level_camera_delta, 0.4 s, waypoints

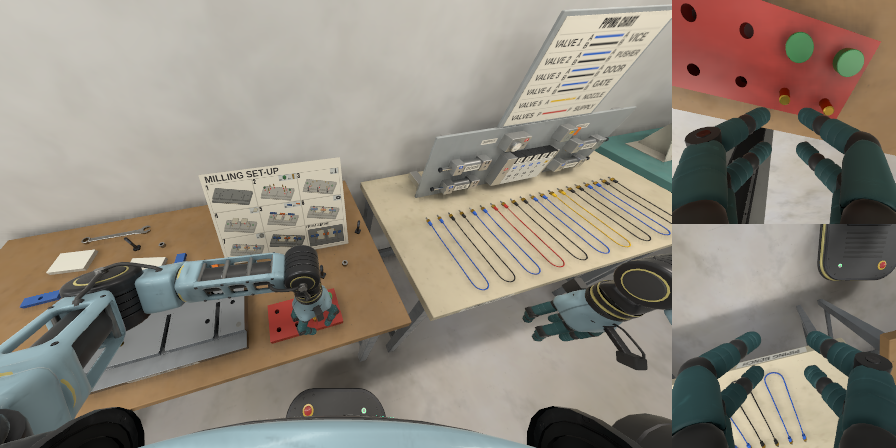R 449 507 140, 0 100 0, -100 0 0, 40, tips 19 -28 131, 19 28 131, -19 28 131, -19 -28 131. L -49 595 182, 7 99 -12, 86 0 50, 24, tips 19 20 131, 19 -20 131, -19 -20 131, -19 20 131. Base. Head 0 50. Camera 668, 0 76 65, 100 0 0

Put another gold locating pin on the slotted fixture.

R500500500500500500501t500500500i500500500m500500500r500500500 L500530501500500500501t500500500i500500500m500500500r500499500
